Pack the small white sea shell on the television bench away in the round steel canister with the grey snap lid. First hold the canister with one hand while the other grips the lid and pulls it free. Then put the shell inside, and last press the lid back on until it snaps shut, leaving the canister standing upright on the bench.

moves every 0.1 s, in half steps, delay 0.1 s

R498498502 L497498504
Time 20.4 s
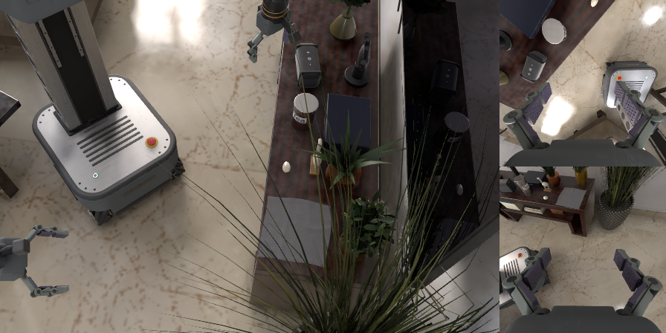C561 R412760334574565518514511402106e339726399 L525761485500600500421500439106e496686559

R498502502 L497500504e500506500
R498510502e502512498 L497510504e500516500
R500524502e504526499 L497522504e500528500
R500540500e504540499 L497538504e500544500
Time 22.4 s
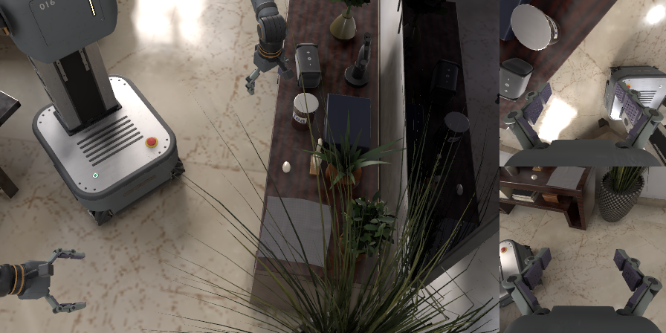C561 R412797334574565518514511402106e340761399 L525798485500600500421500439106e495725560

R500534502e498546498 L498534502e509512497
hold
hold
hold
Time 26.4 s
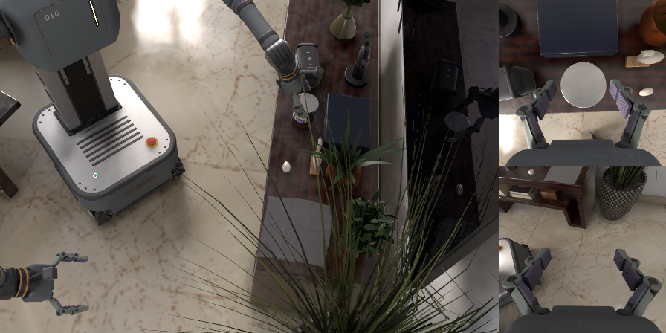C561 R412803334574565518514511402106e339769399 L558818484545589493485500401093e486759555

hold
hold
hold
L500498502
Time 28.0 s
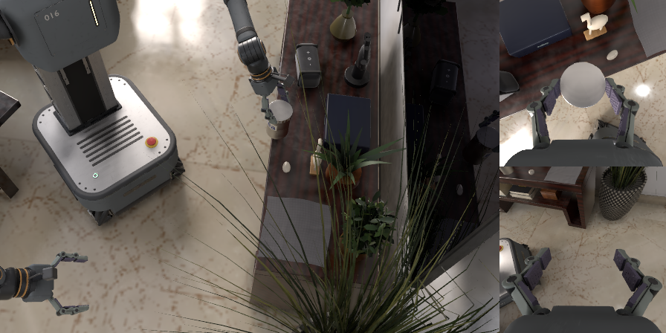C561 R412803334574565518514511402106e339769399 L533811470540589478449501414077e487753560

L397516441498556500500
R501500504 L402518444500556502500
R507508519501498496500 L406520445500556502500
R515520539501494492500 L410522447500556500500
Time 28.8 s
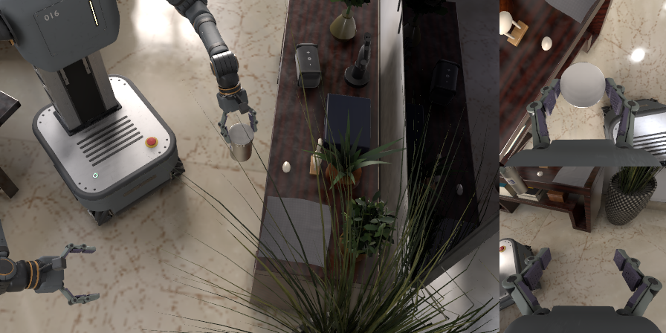C561 R416809344577560523520511403106e338774403 L504818453520589460410501457077e465778551

R551566623504480478500 L423530454500556500500
R551566623504480478500 L425532454500556502500
R551568625504480478500 L427534454500556502500
R551568625504480478500 L429534455500556500500
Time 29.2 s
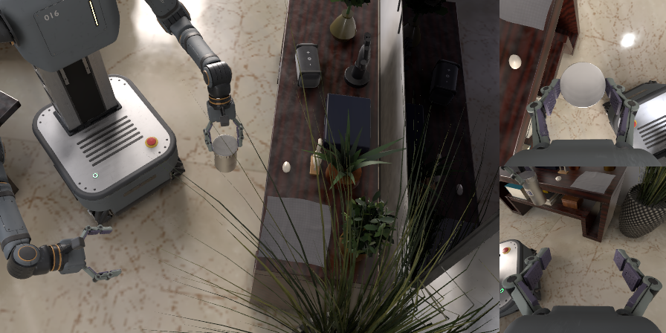C561 R424819362580551531531509405106e339781414 L493823446508589456401501485077e452787542

R551568625504480478500 L431534455498556500500
R551568623504478478500 L432536458500556500500
R551568623504478480500 L435536456500558500500
R551568623504478480500 L436536458500558500500
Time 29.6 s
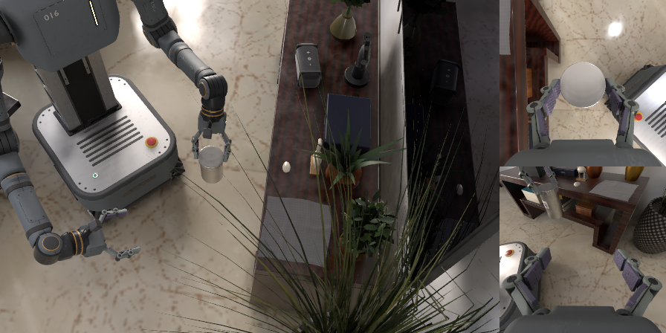C561 R432830381581542541542507409106e344787424 L482829439494589456401501514077e442791532

R551570625504480480500 L439536457500556500500
R551568625502480480500 L441536457500556502500
R552564619502482480500 L443538457500556502500
R552558609501484482500 L445536458500554502500
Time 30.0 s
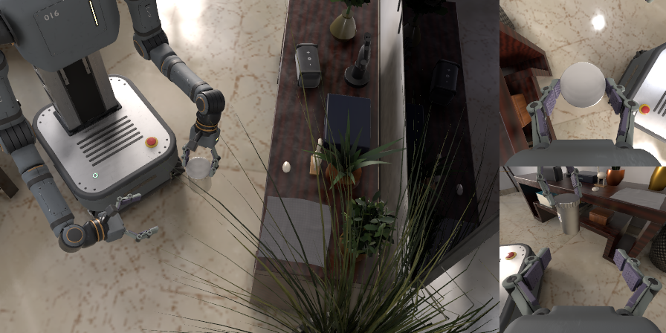C561 R439839397581533549551504414106e352790432 L474834433483590459408501539077e435793521

R549546588502488488500 L453530465500546500500
R543532567501492492500 L462524473500536500500
R529518540 L477514484500524500500
R517508521 L487506492
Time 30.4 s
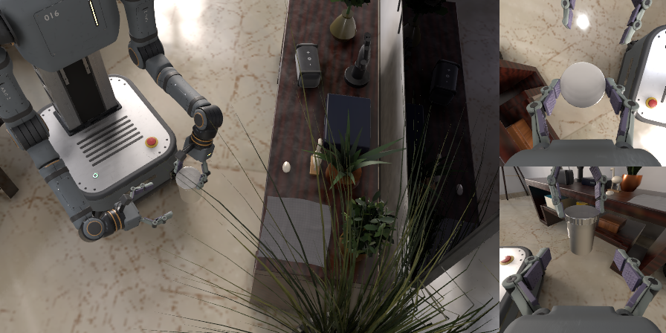C561 R447848412579526555557500418106e360790436 L466840427472590466422500563077e433793511

hold
hold
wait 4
R498496502 L500496502
hold
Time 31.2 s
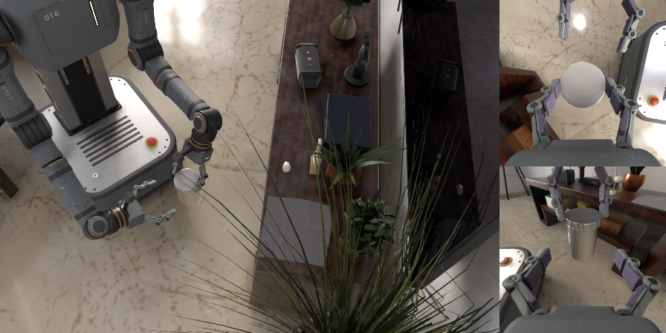C561 R449849414579526556558500418106e362790436 L465840426470589467425500566077e433792509

hold
hold
R500498500
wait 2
R512502510500500500488
R527508521
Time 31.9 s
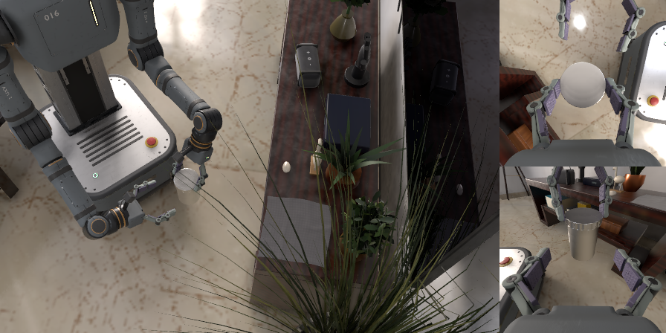C561 R449848414579526556558500418106e362790437 L465840426470589467425500566077e432792509

R545514532
R556518540
R563520546
R565520546
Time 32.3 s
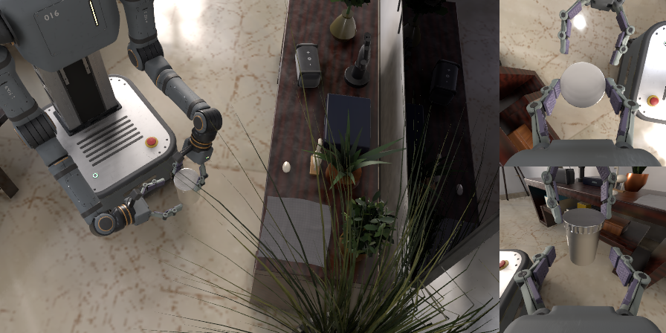C561 R454850418579525556558500418094e366789437 L465840426470589467425500566077e432792509

R559518543
R548516537
R532510526
hold
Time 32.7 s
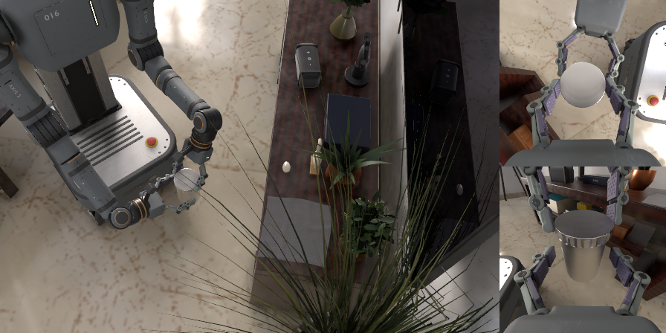C561 R462853424579525556558500418094e374787436 L465840426470589467425500566077e432792509

hold
R502500502500500502461
R500498500
hold
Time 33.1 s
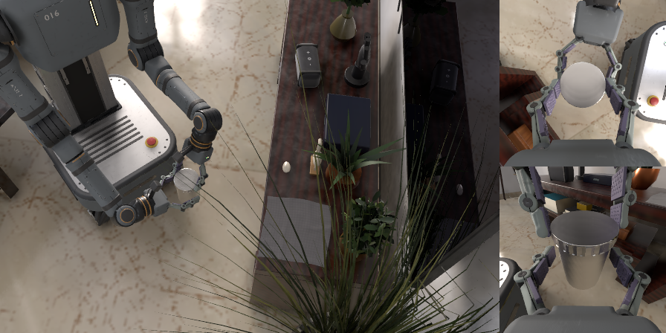C561 R465854426579526556558500418094e376786436 L465840426470589467425500566077e432792509

hold
hold
hold
hold
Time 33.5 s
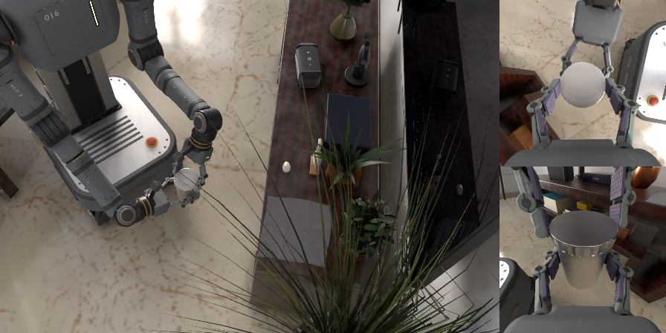C561 R466854426579526556558500418069e376786436 L465840426470589467425500566077e433792509

hold
L498496500
L498486500
L500474500
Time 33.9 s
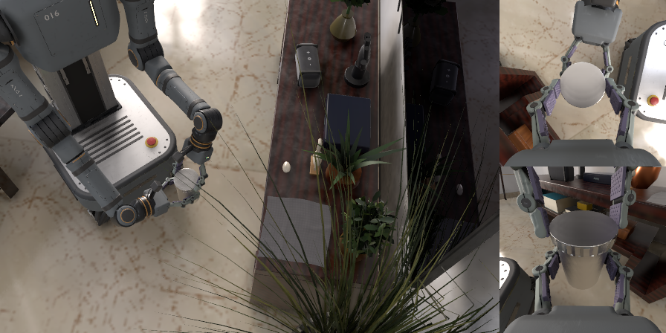C561 R466854426579526556558501418068e376786436 L465840426470589467425500566077e433792509

R498500502498500500500 L500460500
L500446502498496500500
L507432507500492500500
L516426511500486500500
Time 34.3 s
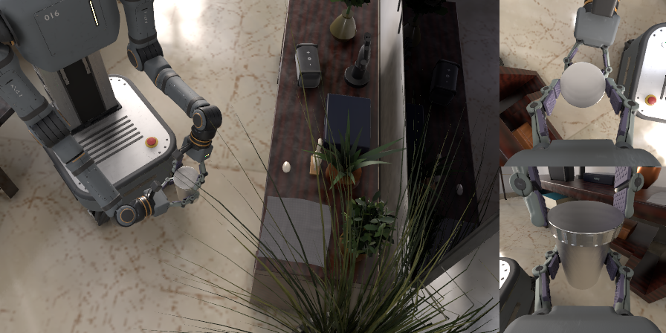C561 R465854426579526556558500418068e376786436 L465836426471590466425500566077e432792509

L533436518500474502500
L550454525500462502500
L563474534500452502500
L569486535500448500500
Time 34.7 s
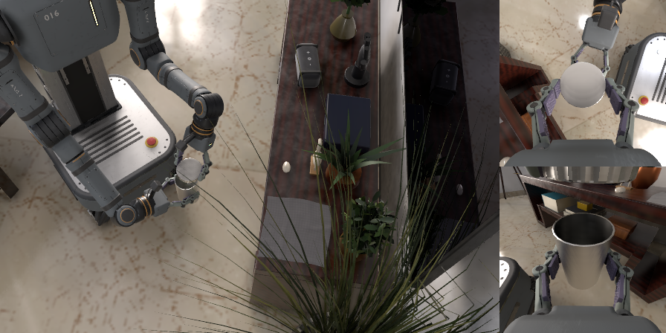C561 R465854426579526556558500419068e376786436 L468827428474589464419500559077e435793511

L571490535498446500500
L569492535498444500500
L569494535498444500500
L569494535500444500500
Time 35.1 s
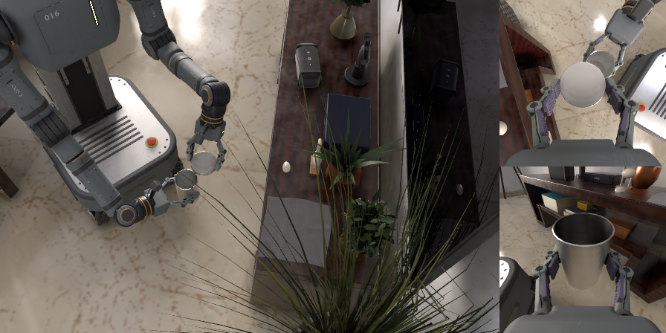C561 R465854426579526556558500419068e376786436 L480825433485589457405500532077e443792522

L569496533500444500500
L569496533500444500500
L567498532500444500500
L565498532500444500500
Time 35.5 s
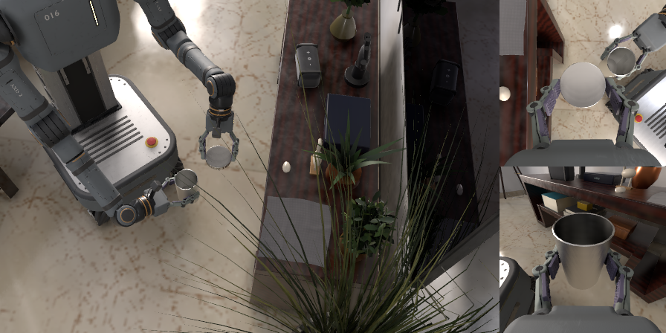C561 R465854426579527556558500419068e376786436 L491824438498589455400499503077e449790531

L565498532500444500500
L566500530498444500500
L565500532498446500500
L565502532500446498500
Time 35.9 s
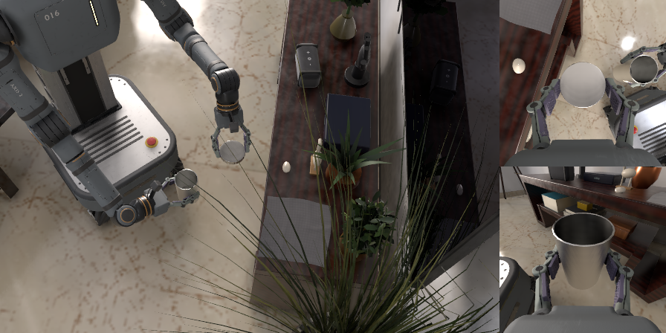C561 R465854426579527556558500419068e376786436 L501824443511589456403499474077e455788537

L565504532500446498500
L564504530500444500500
L563506532500444500500
L563506532500444500500
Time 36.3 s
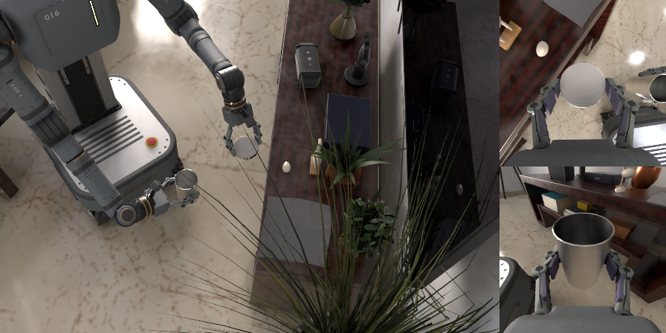C561 R465854426579527556558500419068e376786436 L511825448523589461415499448077e458786540

L563508532500444498500
L563508532500444498500
L564510530500444498500
L561512531500444500500
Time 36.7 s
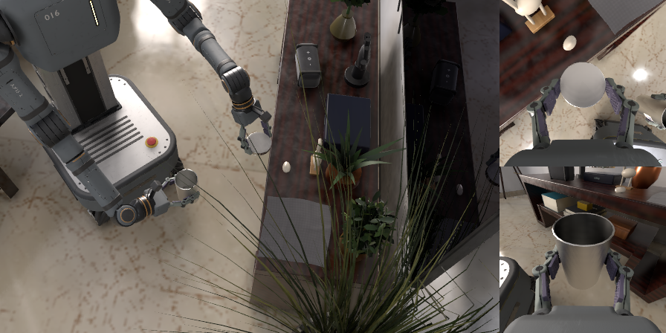C561 R465854426579527556558500419068e376786436 L520826452532589468431499428077e461785539

L561514531500444500500
L561514531500444500500
L561516533500444500500
L561518531500444498500
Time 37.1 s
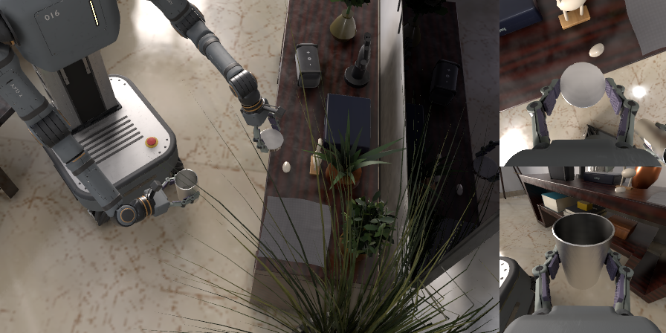C561 R465854426579527556558500419068e376786436 L531829457540589480458499409077e463785536

L560522531500446498500
L556528530502448498500
L544538524500460500500
L529544517500472500500
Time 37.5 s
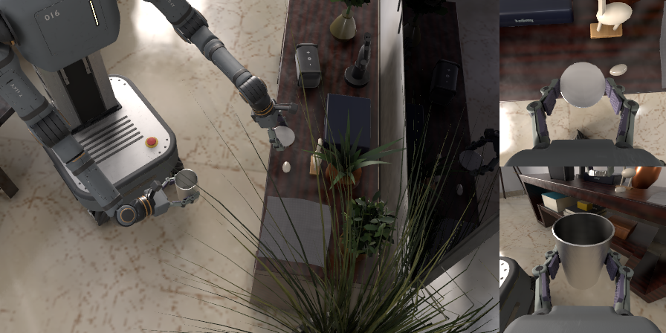C561 R465854426579527556558500419068e376786436 L540833462544589493486499401077e466785531

L514538511500484500500
hold
hold
hold
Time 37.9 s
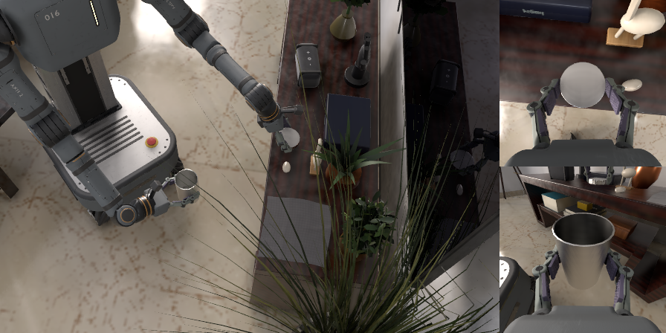C561 R466855426579527556558500419068e376786436 L544838464545589498498499400077e466785527

hold
hold
L500504500
L500512500
L500518500
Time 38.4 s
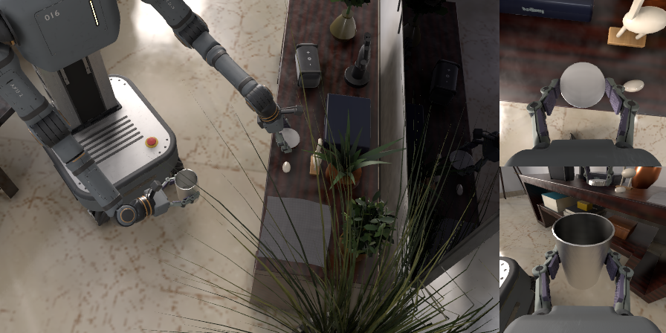C561 R465854426579527556558500419068e376786436 L544840464545589499499499400077e466786527

L498520500500500500513
L498516500
hold
hold
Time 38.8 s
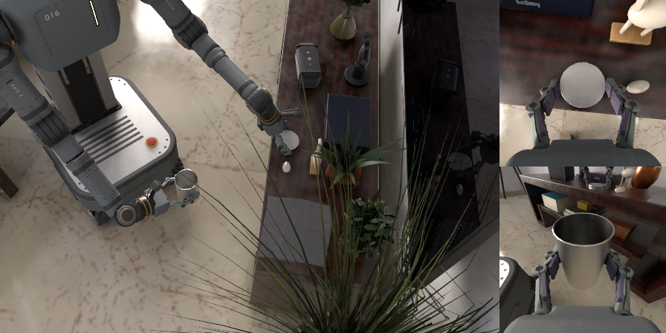C561 R465854426579527556558500419068e376786436 L544843464544590499499499400083e466786526

hold
hold
L498492500
L498472500500504498500
L498450500498510498500
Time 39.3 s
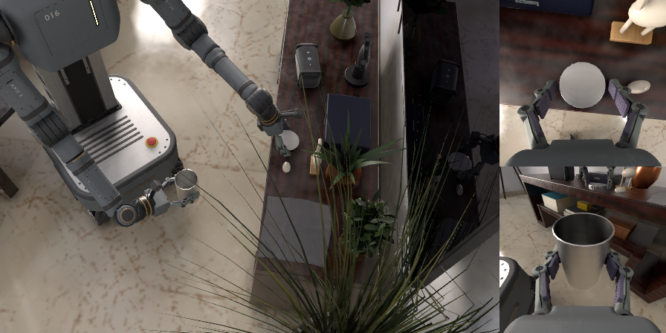C561 R466854426579527556558500419068e376786436 L544843464544590499499499400091e465786526

L496440497499522496500
L495444495499536494460
L493456493497546493460
L492468490497552493460
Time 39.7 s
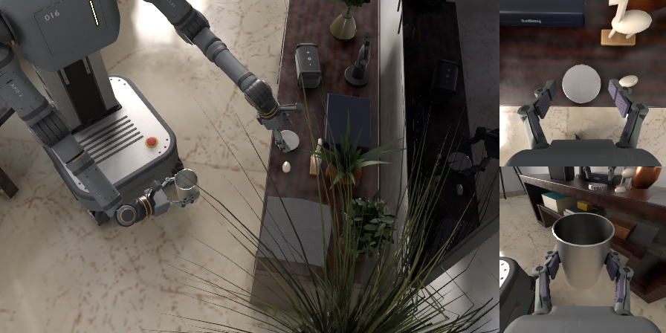C561 R465854426579526556558500419068e376786436 L544835463546588493487499401089e467785530

L492478488497554493460
L490486488497554493470
L490490486497554493500
L489492484497554493500
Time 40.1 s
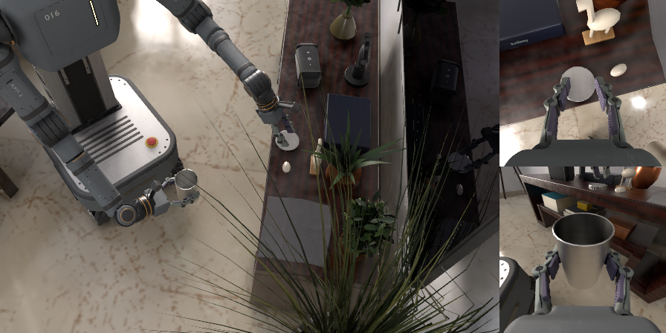C561 R465854426579527556558500419068e376786436 L543832462545587481463498407046e469782538

L491494482497554495500
L491496482499556496500
L491496480499556496500
L492496478499556496500
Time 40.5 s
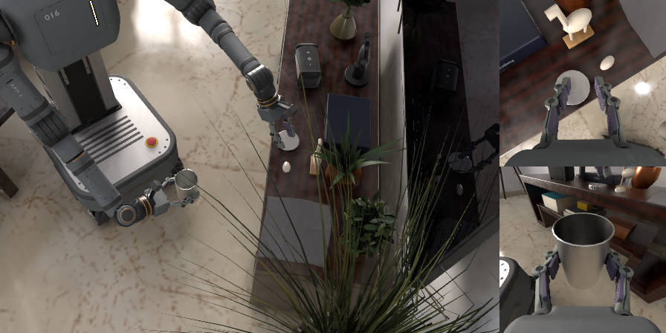C561 R465854426579527556558500419068e376786436 L542832459540585467439499421044e471778544

L494492475499554496500
L497488473498554498500
L497482471498554498500
L500478467498554498500
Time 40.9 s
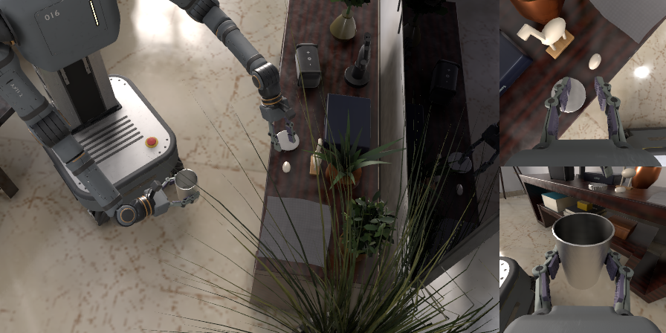C561 R465854426579527556558500419068e376786436 L541831456531585457419500442044e474776545

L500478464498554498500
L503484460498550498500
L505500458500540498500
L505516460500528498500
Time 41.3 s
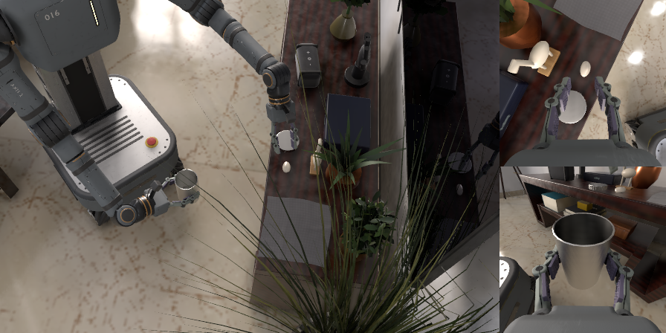C561 R465854426579527556558500419068e376786436 L541829450516584449405500470044e478775541

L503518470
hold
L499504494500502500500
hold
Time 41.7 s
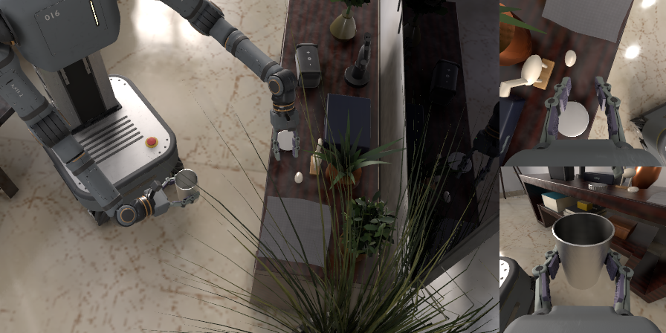C561 R466855426579527556558500419068e376786436 L542831445512584448402500478044e478778533

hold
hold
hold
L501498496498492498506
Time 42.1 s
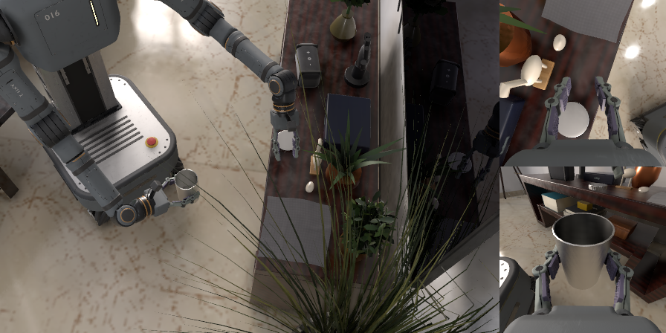C561 R466854426579527556558500419068e376786436 L542831445512584447402500479044e478778532

L502500490496482497500
L503502482495470495500
L507504475495460495500
L507502471493452493500
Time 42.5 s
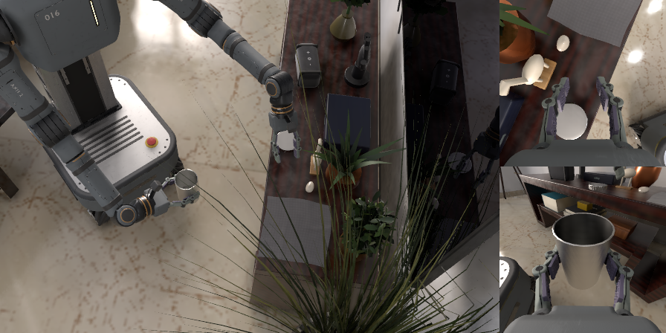C561 R466854426579527556558500419068e376786436 L543832444518583448405501470050e477779532

L508502469493448493500
L508500469493446493500
L508500467493446493500
L508498467493446493500
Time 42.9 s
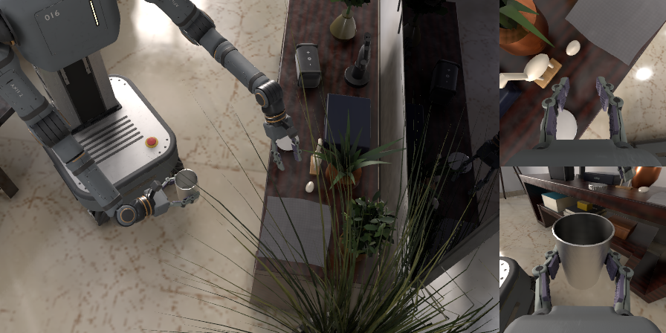C561 R465854426579527556558500419068e376786436 L544833439534581452416503445050e471783528

L508498467494446491500
L510498467494448491500
L510498467493448493500
L512496468493448493500
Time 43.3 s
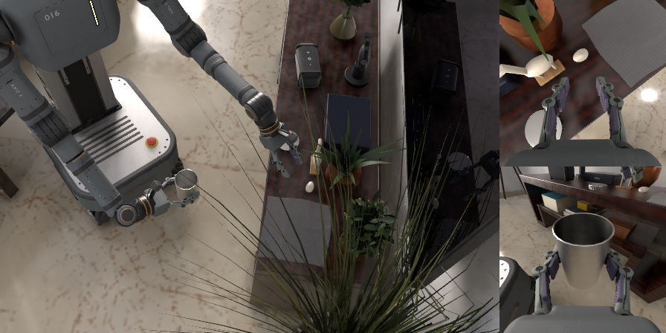C561 R466854426579527556558500419068e376786436 L545833435548578460432504427050e465787519

L512496468493446493500
L514496468493446493500
L516498468495446493500
L520500469495446495500
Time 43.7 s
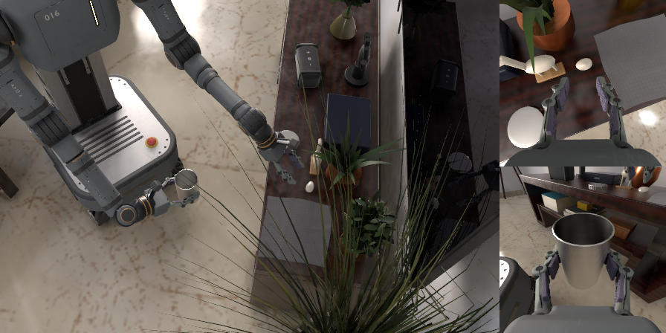C561 R465854426579527556558500419068e376786436 L548833429561575474458502409050e461787507

L522500469495448495500
L519500475495456495500
L516498480495466495500
L508498487497478495500
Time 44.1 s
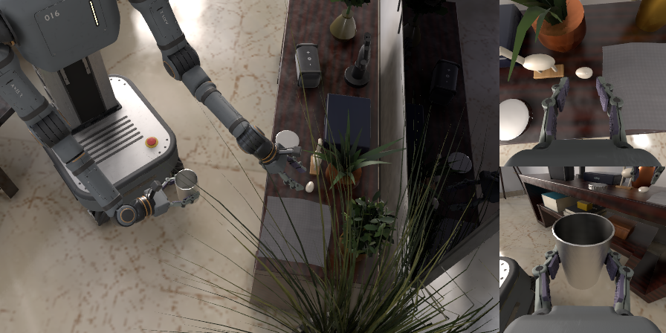C561 R466855426579527556558500419068e376786436 L551834425568573489483500401050e461784494

L505496493498488498500
hold
hold
L500498502
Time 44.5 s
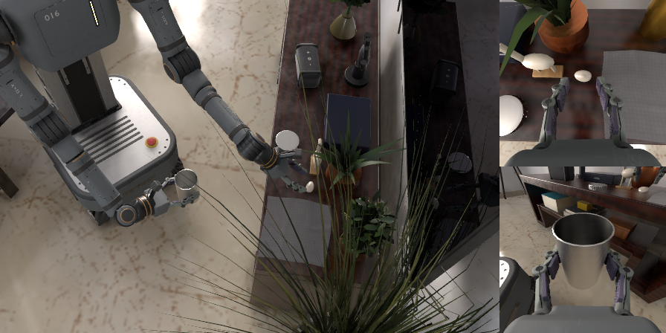C561 R465855426579527556558500419068e376786436 L552834423569572493490500400050e462782490

hold
L500500502
L508508501
L518518499
L529526497
L533532496
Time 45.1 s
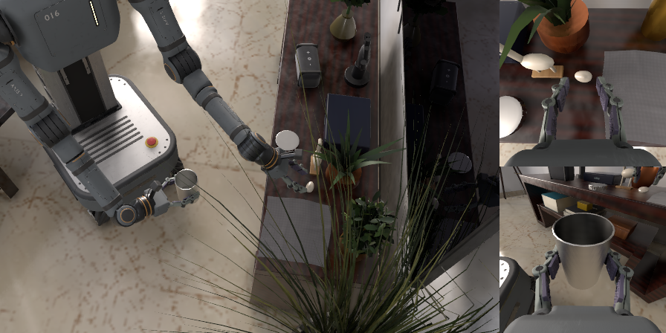C561 R465854426579527556558500419068e376786436 L553835423569572493491500400050e463781489

L533534496
L529530497
L520520500
hold
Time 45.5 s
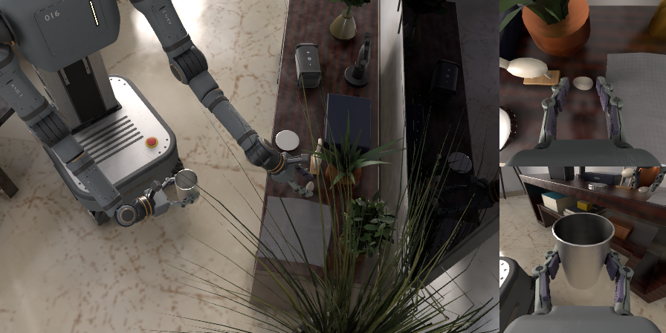C561 R465855426579527556558500419068e376786436 L558840423569572493491500400050e468777485

hold
L502502502500502500477
L500502502
hold
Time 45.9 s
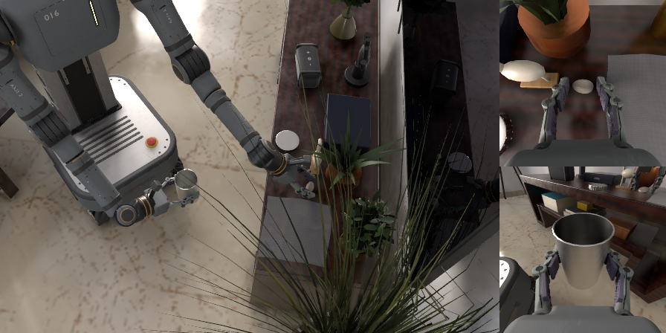C561 R465854426579526556558500419068e376786436 L560842422569572493491500400050e469775484

hold
L498502502500500502500
hold
L496500501
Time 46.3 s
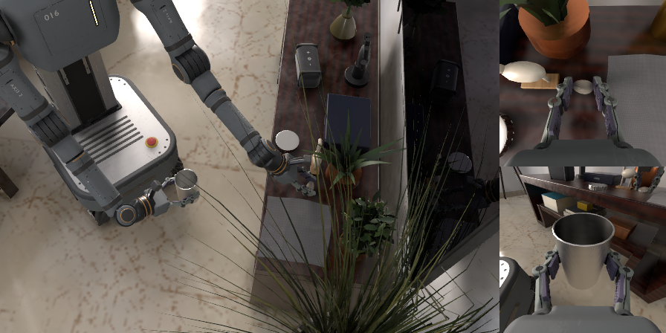C561 R465854426579526556558500419068e376786436 L560841423569572493490500400037e469775484

L487488502
L475470504500500500500
L460450505
L457436504
